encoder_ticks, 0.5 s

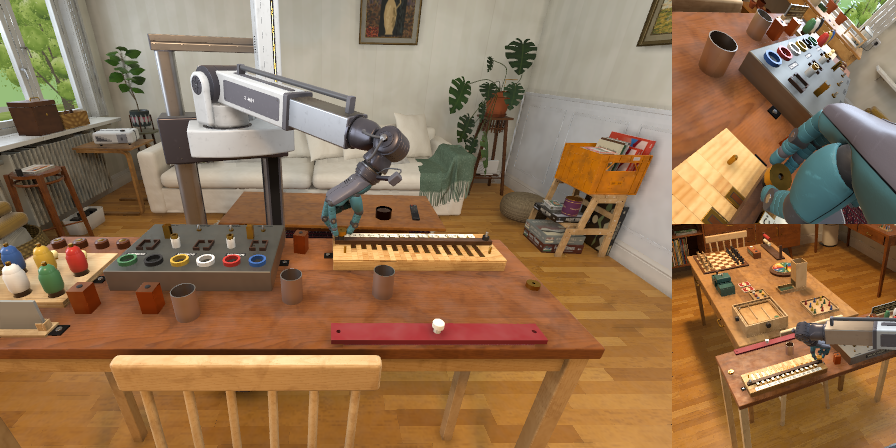R joints -30 82 177 -29 -106 128, 627 213 69, -1 0 -100, -18 -98 1, 21, tips 17 29 122, 25 64 123, 6 65 124, -8 28 64, -17 31 56. Torso joints 706. Base. Camera 1284 -46 426, -84 31 -44, 34 94 2
1708,2984,177,1718,845,3506,21,17,29,122,25,64,123,6,65,124,-8,28,64,-17,31,56,706,0,0,2048

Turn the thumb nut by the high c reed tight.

1698,2965,70,1616,1229,2987,35,15,22,122,24,72,122,6,74,123,-8,29,69,-18,31,61,706,0,0,2048
